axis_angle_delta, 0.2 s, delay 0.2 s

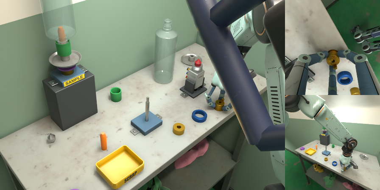R 290 -374 19, 1 0 -100, -30 95 0, 28, tips 0 -20 147, 20 11 147, -20 12 146. Base. Camera 31 428 705, 46 -62 -64, -79 -61 3

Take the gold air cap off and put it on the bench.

position: 0.0 0.0 0.0; gripper: 4.6; thumb: 0.0 -1.1 0.0; index: 0.7 0.4 0.0; middle: -0.7 0.4 0.0
base: 0.0 0.0 0.0
